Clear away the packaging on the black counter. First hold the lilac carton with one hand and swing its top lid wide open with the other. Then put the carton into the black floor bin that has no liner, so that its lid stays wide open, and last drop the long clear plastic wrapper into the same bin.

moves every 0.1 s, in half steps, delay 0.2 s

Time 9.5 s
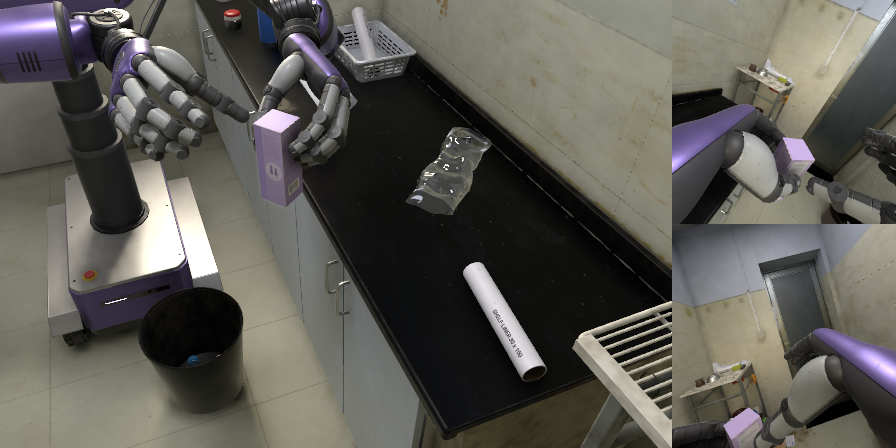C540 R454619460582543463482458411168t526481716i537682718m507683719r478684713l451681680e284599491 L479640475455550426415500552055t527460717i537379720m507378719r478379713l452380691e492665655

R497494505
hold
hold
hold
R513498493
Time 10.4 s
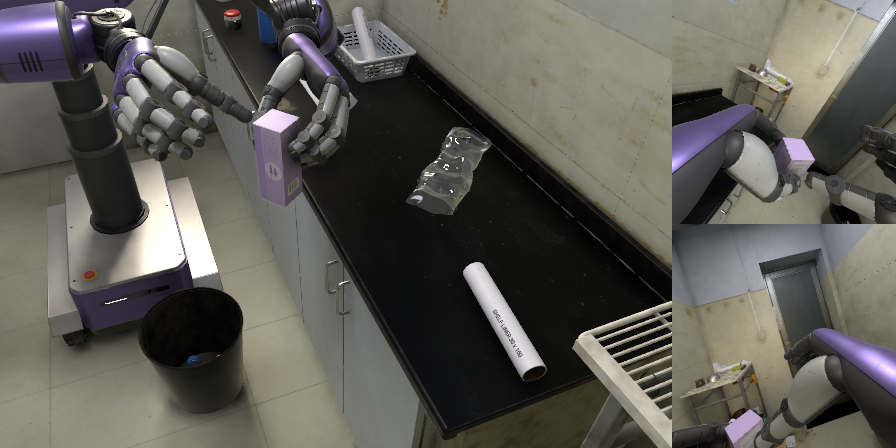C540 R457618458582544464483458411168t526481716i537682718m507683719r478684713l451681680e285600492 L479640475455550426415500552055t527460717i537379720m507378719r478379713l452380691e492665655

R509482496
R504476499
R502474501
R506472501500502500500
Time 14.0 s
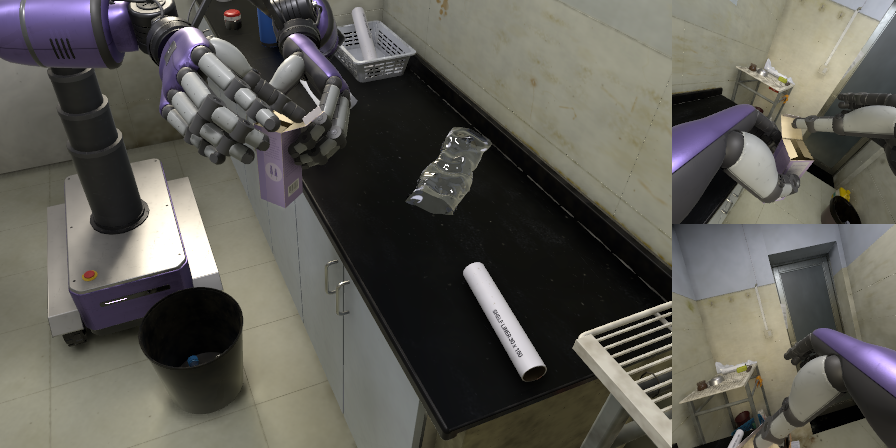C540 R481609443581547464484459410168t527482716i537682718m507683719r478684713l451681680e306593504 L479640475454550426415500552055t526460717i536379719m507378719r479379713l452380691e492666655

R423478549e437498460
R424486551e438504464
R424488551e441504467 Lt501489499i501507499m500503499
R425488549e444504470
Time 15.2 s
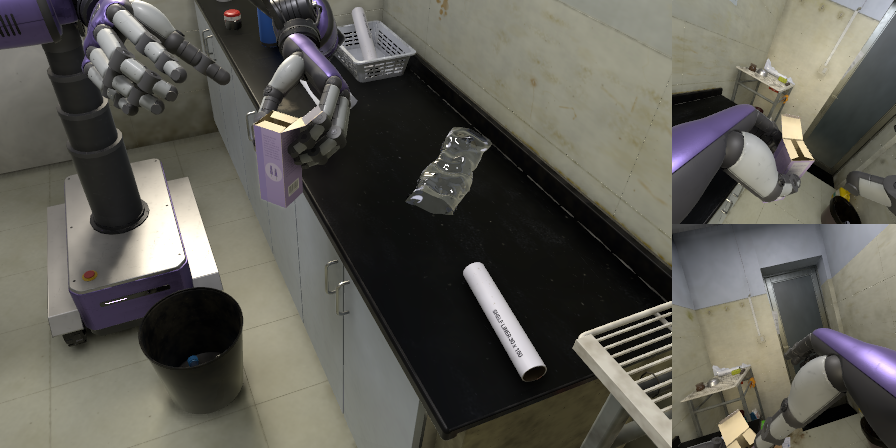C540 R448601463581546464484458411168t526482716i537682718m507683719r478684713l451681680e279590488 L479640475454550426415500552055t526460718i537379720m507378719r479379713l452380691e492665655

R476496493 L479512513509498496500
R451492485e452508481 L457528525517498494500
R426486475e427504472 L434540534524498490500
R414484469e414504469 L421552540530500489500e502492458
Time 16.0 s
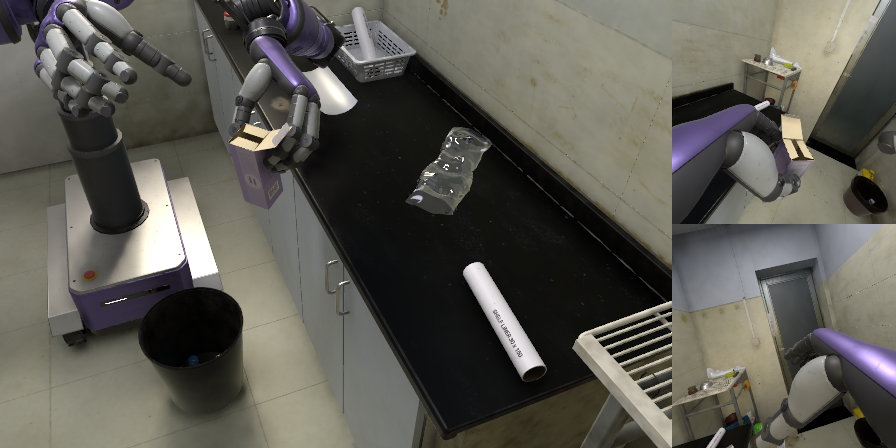C540 R427598456581546464484458411168t526481716i537682718m507683719r478684713l451681680e256589481 L461655486463570439412496548055t526460718i537379720m507378719r479379713l452380691e491665648

R428490474e425504489 L417560540536504489500
R448496482e447506494 L417564540538504489500
R473494492 L417562540536502489500
L417560539536502489500
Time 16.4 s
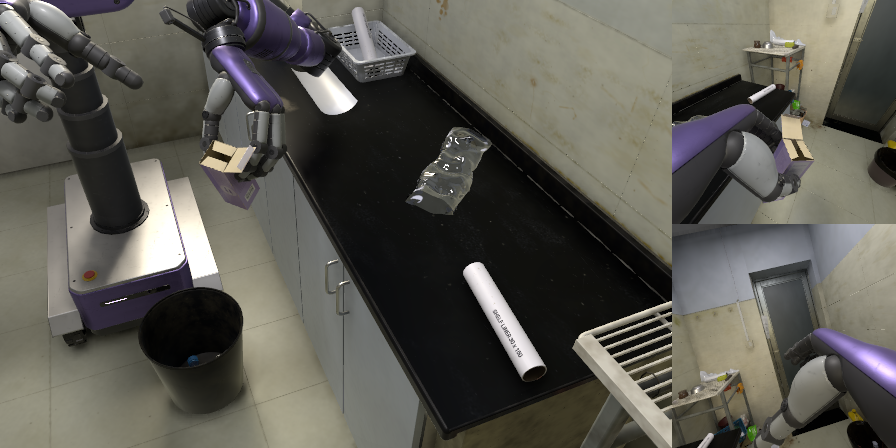C540 R411596450581546464484458410168t526481716i537682718m507683719r478684713l451681680e241588478 L446668495470584454411493545055t526460718i537379720m507378719r479379713l452380691e488666637

L434550532531504493500
L452536522523504494500
L461528518520504497500e507464453
L459526518518502498500e542420451
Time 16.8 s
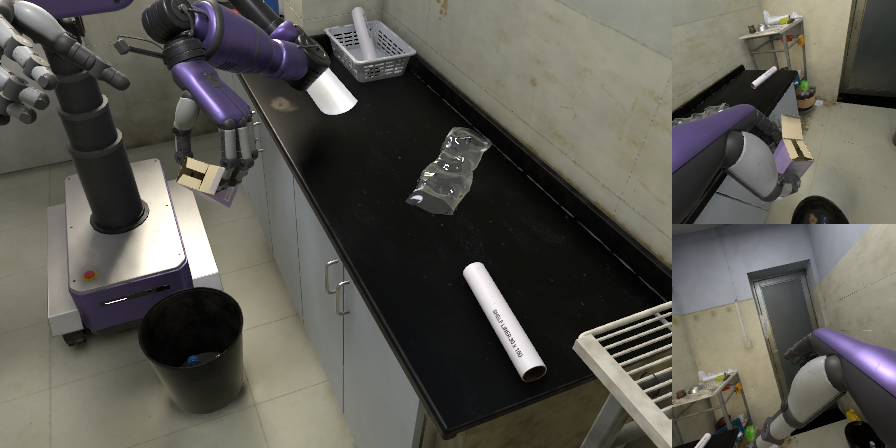C540 R408596448581546464484459410168t526481716i537682718m507683719r478684713l451681680e238588478 L430681504478594474410491542055t526460718i537379720m507378719r479379713l452380691e480668622

L461526520518502498500e551398447
R499500502 L462528521518502498500e542400443
L462530521520502497500e529406440
L462530521520502497500e512414438
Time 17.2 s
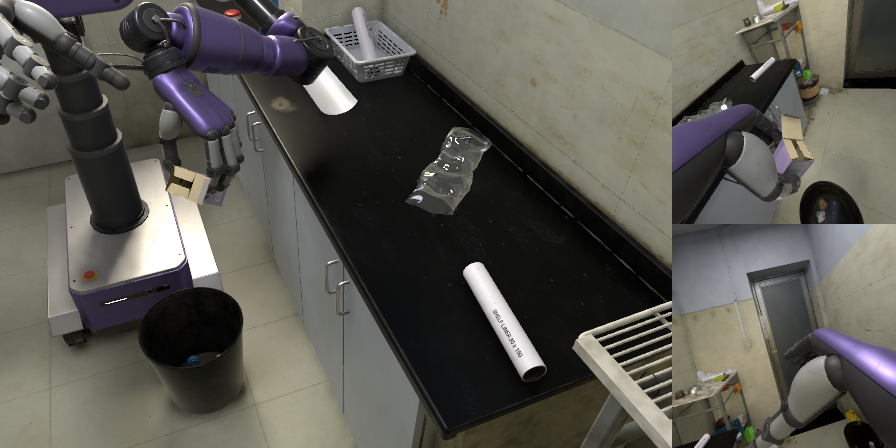C540 R408596448581546464484458411168t526481716i537682718m507683719r478684713l451681680e238587478 L422688508482597485409490541055t526460718i537379720m507378719r479379713l452380691e485655612

L454532523522502497500e498418431
L445540528526500496500e484418417
L438548531530500495500e465424408
L430554535533500492500e445432400
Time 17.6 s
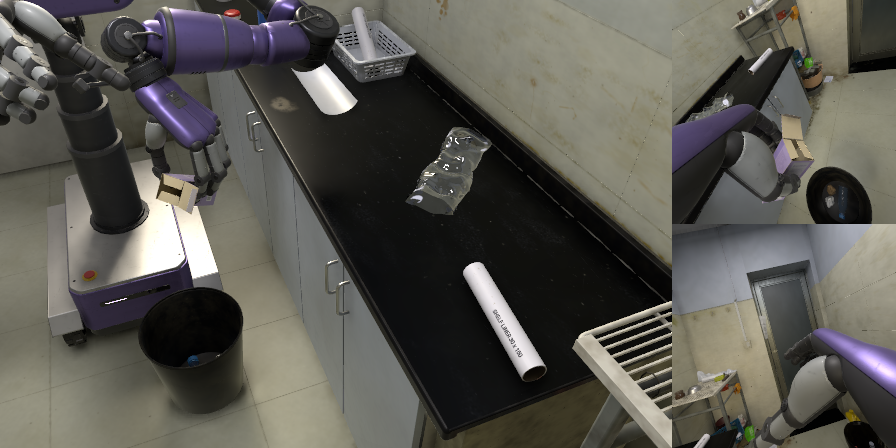C540 R408596449581546464484458411168t526481716i537682718m507683719r478684713l451681680e238587478 L414695513487599496409489539055t526460718i537379720m507378719r479379713l452380691e488637599

L423560537535500492500e426444396
L419566538533502490500e414452399
L420574536531502491500e408456407
L431582531525504492500e408456417
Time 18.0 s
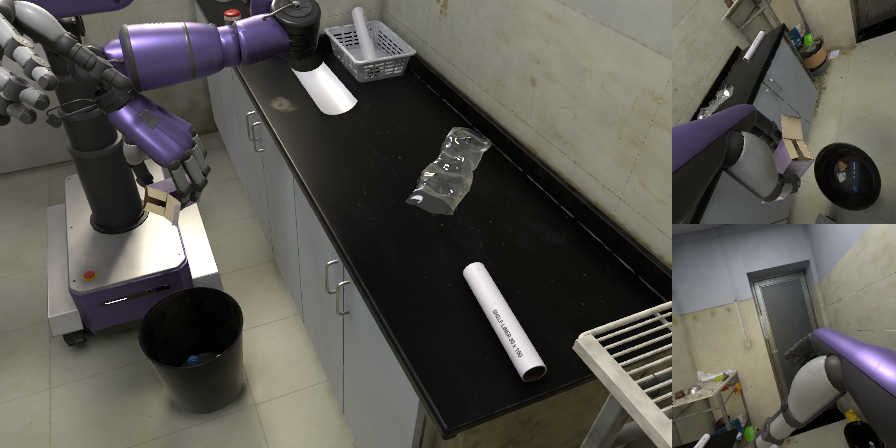C540 R408596449581546464484458411168t526481716i537682718m507683719r478684713l451681680e238587478 L400707522493598517407487535055t526460718i537379720m507378719r479379713l452380691e477623578

L440588525518508496500e413458430
L455596517508512500500e431478453
L469600507499516502500e454516478
L485606499489520507500e487546505
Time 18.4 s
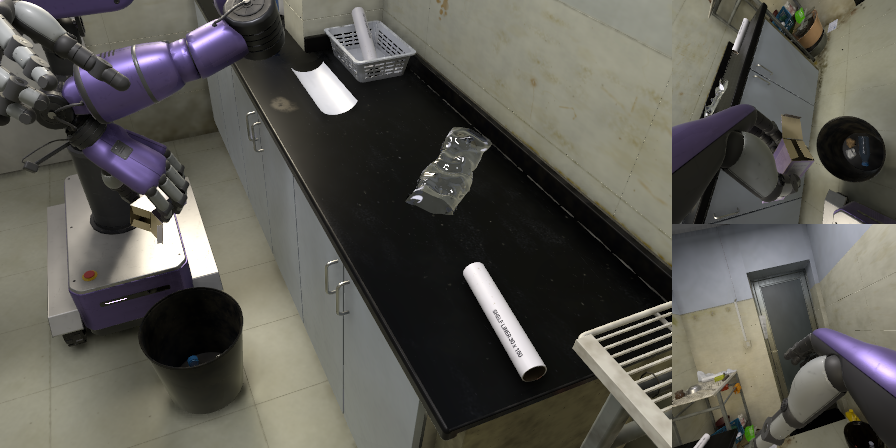C540 R408596448581547464484458410168t526481716i537682718m507683719r478684713l451681680e238588478 L385726530501594535407488535055t526460718i537379720m507378719r479379713l452380691e456615560

L501608494480522511500e517566529
L515602486472522513500e538558540
L524596482468522514500e550546544
L530592478464522515500e552538547
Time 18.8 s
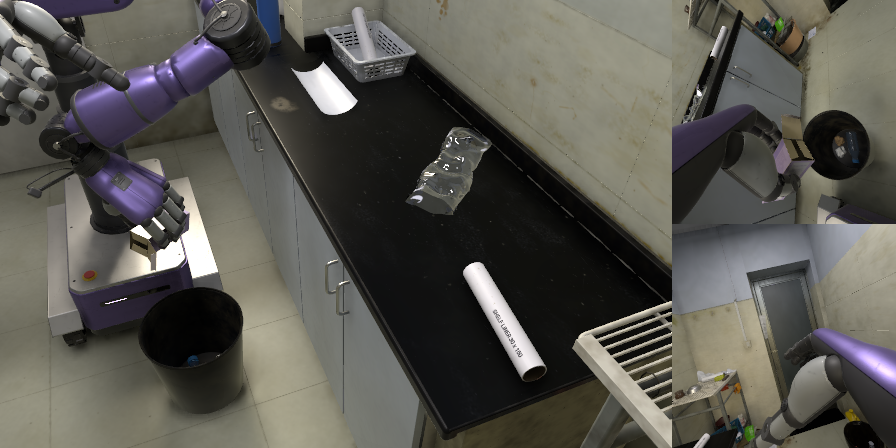C540 R408596448581546464484458410168t526481716i537682718m507683719r478684713l451681680e238588478 L382748529504595532413488548055t526460718i537379720m507378719r479379713l452380691e450621559

L534590478464520515500e553540551
L534590478467520516500e557560566
L532588478469520516500e559580583
L529574485472516513500e549580583
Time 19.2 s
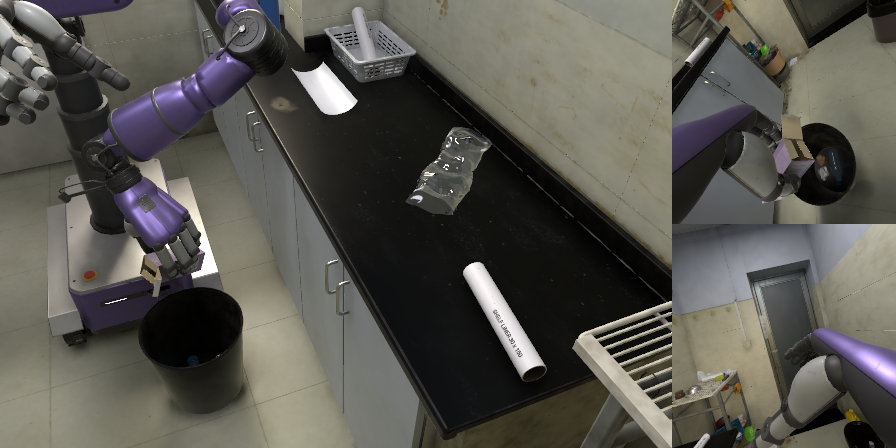C540 R408596448581546464484458411168t526481716i537682718m507683719r478684713l451681680e238587478 L387770522499599511424492565055t526460718i537379720m507378719r479379713l452380691e459629567

L522554491476510510500t502489498r499501500e536568574
L511526495483504506500e520546549
Le505524521
hold
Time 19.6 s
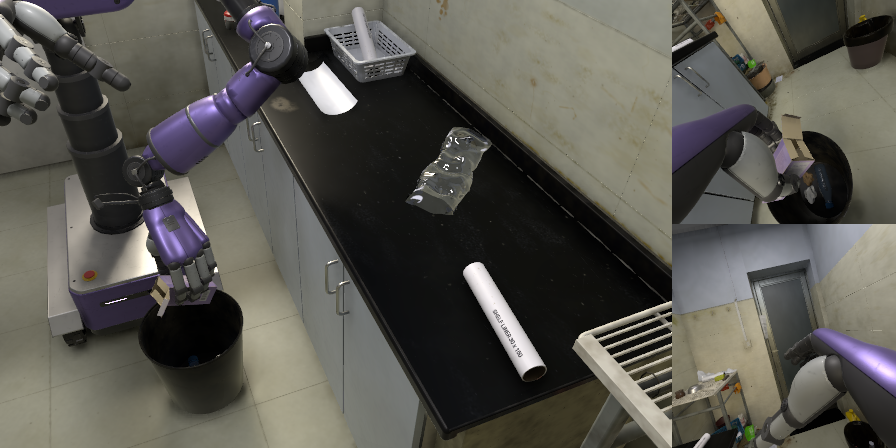C540 R408596448581547464484458410168t526481716i537682718m507683719r478684713l451681680e238588478 L393786517490599495435498576055t527460718i537379720m507378719r478379713l452380691e469643582

hold
hold
hold
L500500500
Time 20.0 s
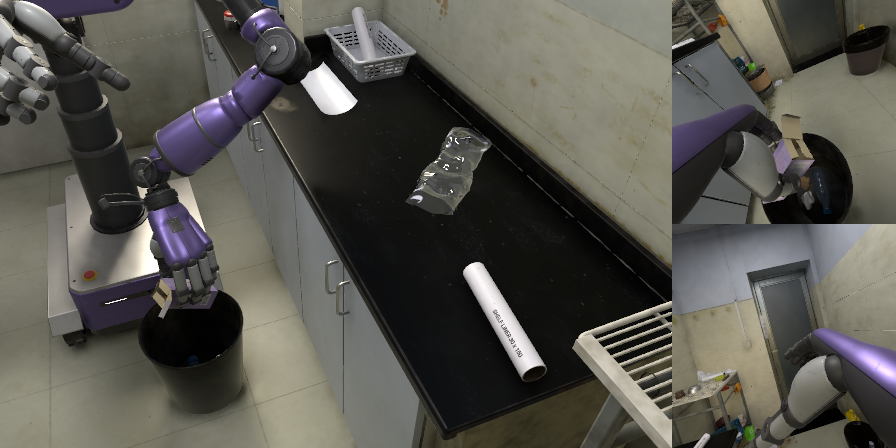C540 R408596448581546464484458410168t526481716i537682718m507683719r478684713l451681680e238588478 L393787516489599491434500576055t527460718i537379720m507378719r478379713l452380691e471645585

Lt500489498
hold
hold
L498524499
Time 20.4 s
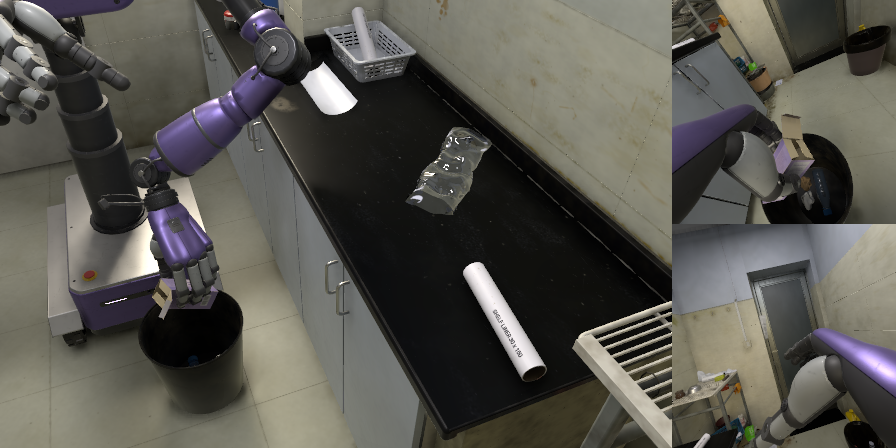C540 R408596448581547464484458410168t526481716i537682718m507683719r478684713l451681680e238588478 L393787516489599491434500575055t527460718i537379720m507378719r478379713l452380691e471646585

L495552497
L494580499e459548500
L498592499e451554501
L499600502e448560506
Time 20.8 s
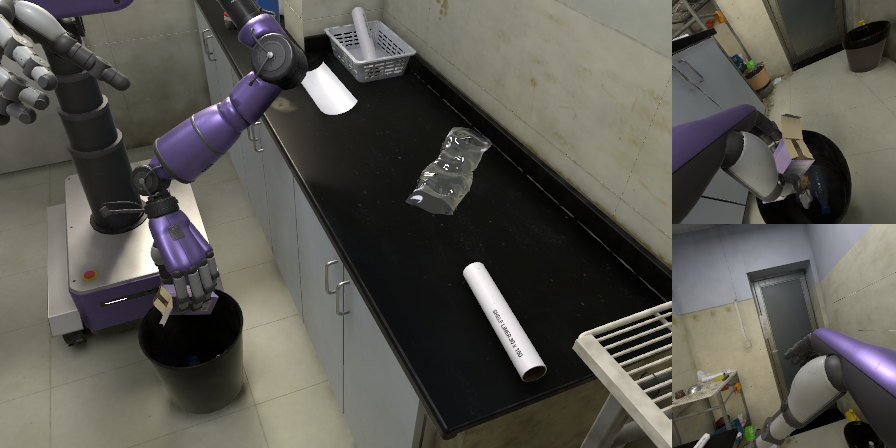C540 R408596448581547464484458410168t526481716i537682718m507683719r478684713l451681680e238588478 L392797515489599492434499575055t527460718i537379720m507378719r478379713l452380691e466651585

L501598504498500499500e447562511
L499598502e443568518
L500598502t499489498r501502500e444580540
L501598504e440582543
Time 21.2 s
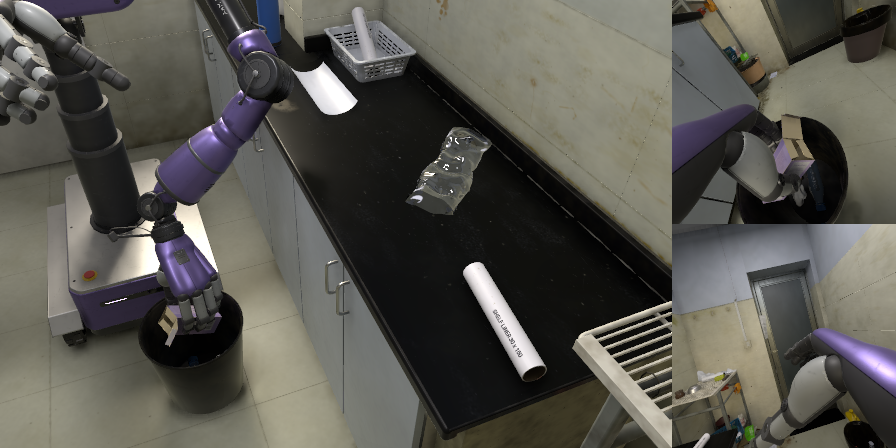C540 R408596448581547464484458410168t526481716i537682718m507683719r478684713l451681680e238588478 L392817515489599493435499576055t527460718i537379720m507378719r478379713l452380691e459660587

L503598505e431572531
L499592502e426572534
L501582504e426572542
L501568506e428558534
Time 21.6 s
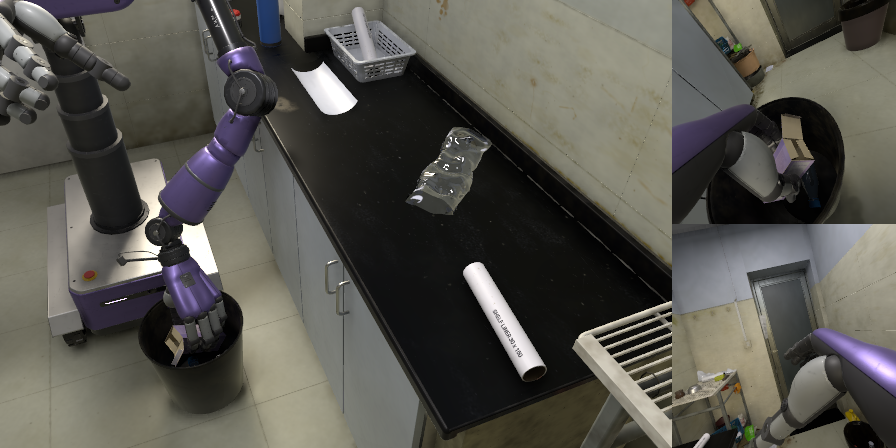C540 R408596448581547464484458410168t526481716i537682718m507683719r478684713l451681680e238588478 L392839515489599493435498576055t527460718i537379720m507378719r478379713l452380691e447675593

L501554506e433542520
L501538504
L499526502t499492499i499506499m500502500
L500512502t500497500i500502500m500501500r500501500
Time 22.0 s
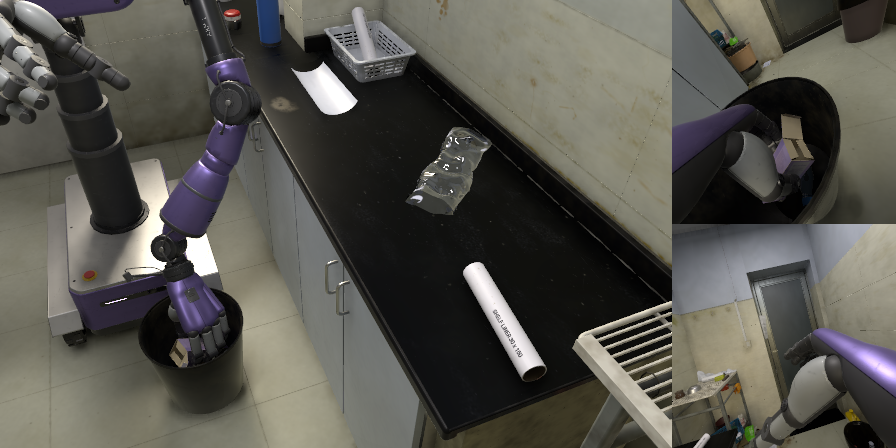C540 R408596448581547464484458410168t526481716i537682718m507683719r478684713l451681680e238587478 L392854516489599493435498576055t527460718i537379720m507378719r478379713l452380691e435685599

Lt500501500i500499500m500499500r500499500l500499500
Lt500502500i500497500m500497500r500497500l500497500
Lt500503500i500496500m500496500r500496500l500496500
Lt500504500i500496500m500495500r500495500l500495500
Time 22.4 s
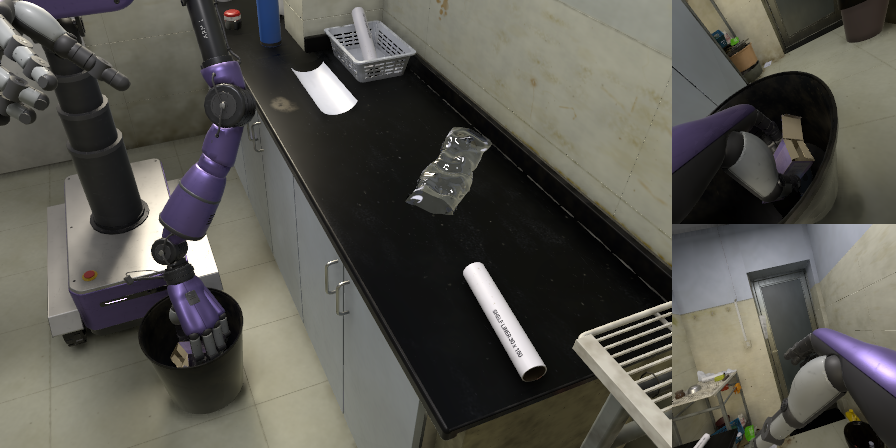C540 R408596448581547464484458410168t526481716i537682718m507683719r478684713l451681680e238587478 L392856515489599491435500576058t527462718i537378720m507377719r478378713l452380691e431688601

Lt500509500i500490500m500490500r500488500l500484500
Lt500507500m500492500
hold
hold
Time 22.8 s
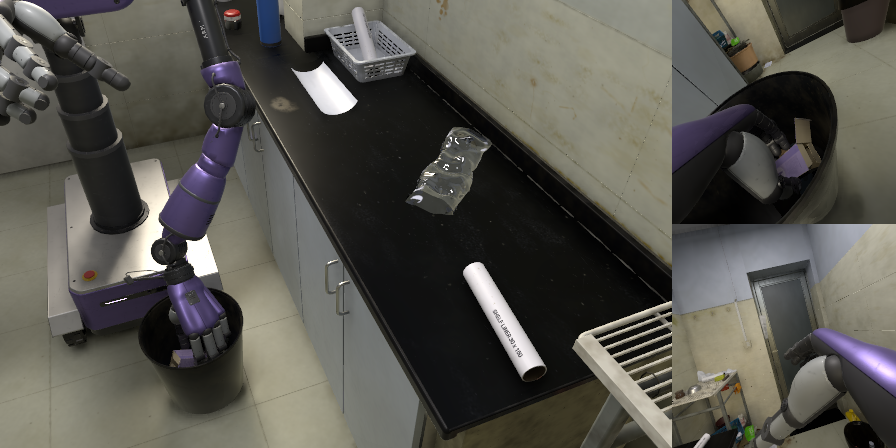C540 R408596448581546464484458410168t526481716i537682718m507683719r478684713l451681680e238588478 L392856515490599491435500576073t526468718i537369720m507369719r478368713l452367691e431688601

hold
Lr500501500
hold
hold
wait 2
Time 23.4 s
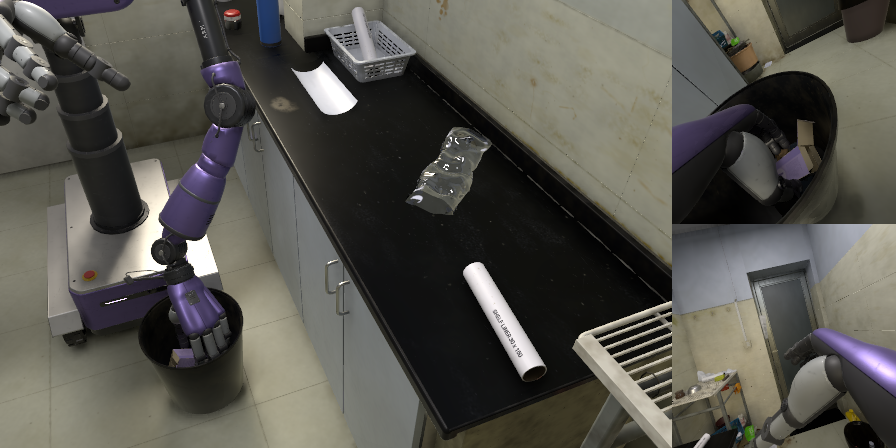C540 R408596448581546464484458410168t526481716i537682718m507683719r478684713l451681680e238588478 L392856515490599491435500576079t526471718i537366720m507366719r478365713l452362691e431688601

L500470500
L500438498501496498500e535474481
L498408492508486492500e530462464
L492398492518476489500e514460454
L489390490521474487500e500460447
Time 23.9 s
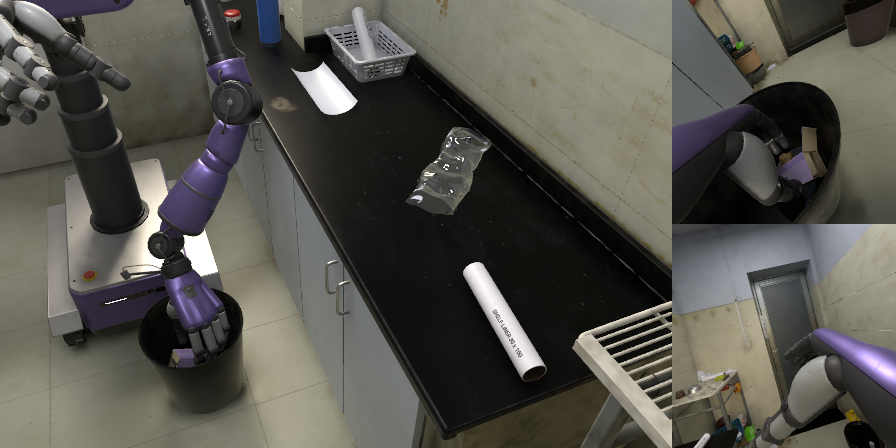C540 R408596449581546464484458410168t526481716i537682718m507683719r478684713l451681680e238588478 L393847515492599490432502574079t526471718i537366720m507366719r478365713l452362691e436685600

L492388492521476487500e494462448
L492388494518482489500e503460454
L495388495515490492500e516458463
L502390500509496496500e533454474
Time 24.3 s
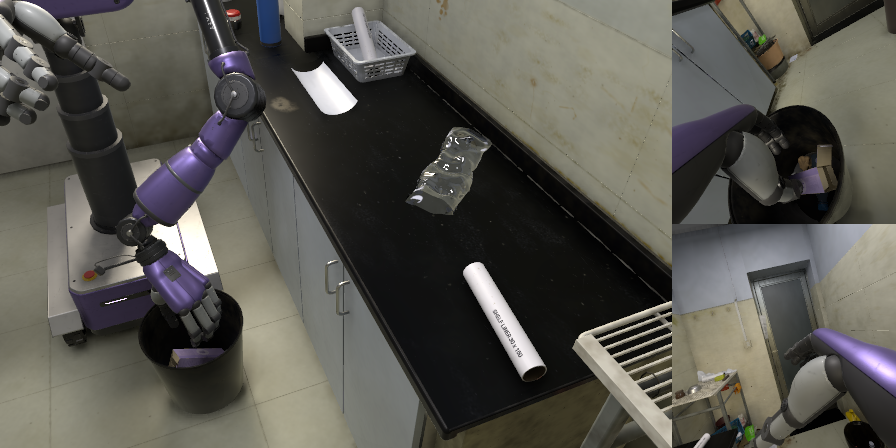C540 R408596448581546464484458410168t526481716i537682718m507683719r478684713l451681680e238588478 L392823514502600501419501559079t526471718i537366720m507366719r478365713l452362691e440677591

L508388500t500503500i500497500m500496500r500496499l499496500e547450481
L521390501t500511500i500488500m500488500r500488499l500489500e554448487
L533394500t500519500i500481500m500480500r500480500l500482500e560448492
L544398502504500501500t500524500i500476500m500476500r500476500l500479497e561446498
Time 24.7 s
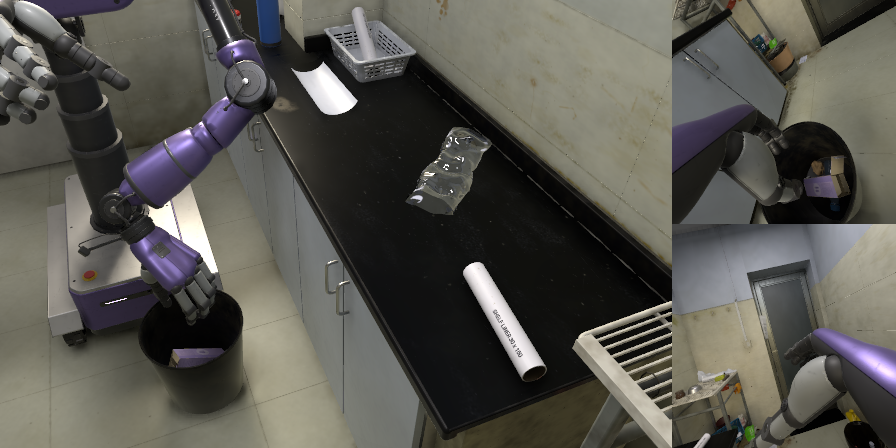C540 R408596449581547464484458410168t526481716i537682718m507683719r478684713l451681680e238587478 L393799514504600503417502556083t526473718i537364720m507364719r478363713l452359691e449667586

L550398502t500521499i500480499m500480499r500480500l500484495e562444502
L554398501502498500500l500490496e561442506
L554400501m500496500e557444507
L554400501t500501500i500499500e553444508
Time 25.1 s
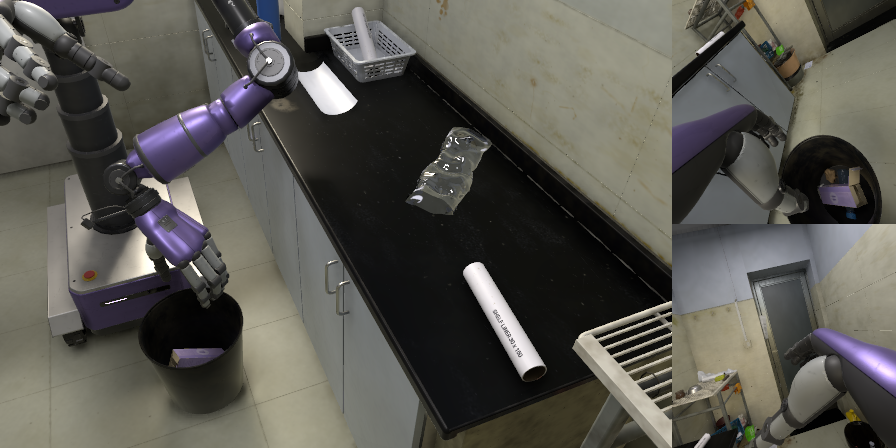C540 R408596449581547464484458410168t526481716i537682718m507683719r478684713l451681680e238587478 L404774514504600503417502556140t526501718i537335719m507335719r478334713l452336688e467652587

L554398501502498500500e552442510
L554398501501498498500e550440513
L554400503e546442514
L554398501501498498500e545442516
